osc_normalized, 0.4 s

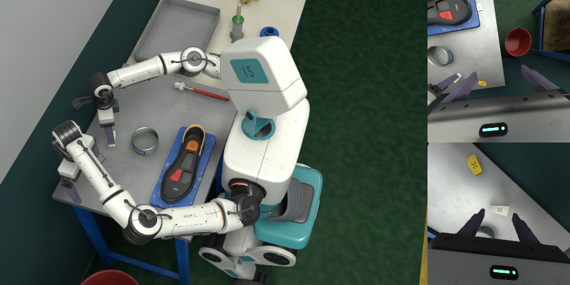R 582 25 63, 4 2 -100, 51 -86 0, 80. L 520 279 192, 0 0 -100, 0 100 0, 128. Base. Camera -22 813 1530, 14 -50 -85, -95 -31 3

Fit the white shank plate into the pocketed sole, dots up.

[0.015, 0.001, -0.007, 0.005, -0.004, -0.046, -0.25, 0.000, 0.000, 0.000, 0.000, 0.000, 0.000, -1.00, 0.000, 0.000, 0.000]
